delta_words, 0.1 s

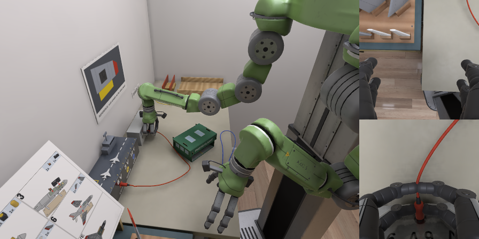R -167 702 897, 1 100 0, -18 0 -98, 0, tips 18 -7 130, 18 3 129, -18 11 129, -18 -12 129. L 87 544 365, -35 94 0, 14 5 99, 126, tips 18 74 147, 18 -74 147, -18 -74 147, -18 74 147. Base. Camera 732, -1 57 82, 100 3 0

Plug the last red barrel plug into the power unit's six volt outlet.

R left 11 up 3 away 1 tipaway 0 open 1t500515488i500477481m500478484r500524483 L right 0 B500500500
